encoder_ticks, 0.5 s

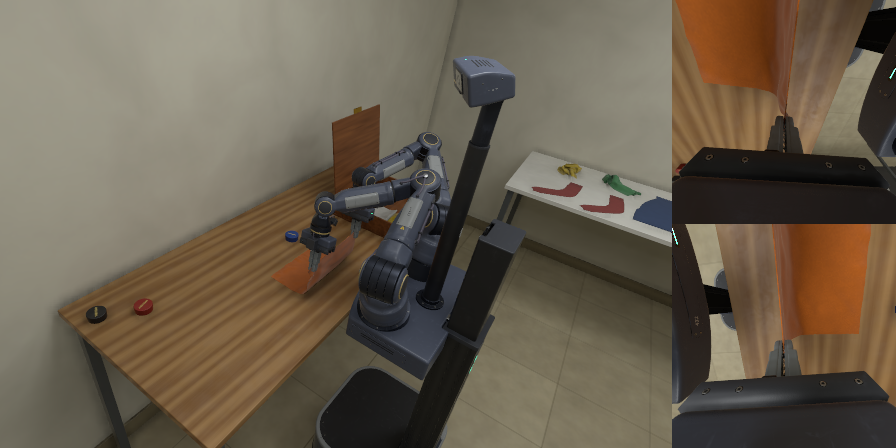R joints 42 51 74 124 -63 71 -21, 341 -123 140, -7 14 -99, 100 1 -7, 2. L joints -81 83 -90 122 -125 -69 -123, 338 137 141, -6 24 -97, -100 -1 6, 2. Torso joints 592. Base. Camera -251 997 1006, 43 -71 -55, -81 -57 11
2527,2632,2894,3460,1330,2856,1810,2,1122,2998,1023,3432,622,1266,653,2,592,0,0,2048

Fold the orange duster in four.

2490,2693,2849,3345,1351,2916,1743,0,1218,3005,1056,3319,596,1220,674,0,591,0,0,2048
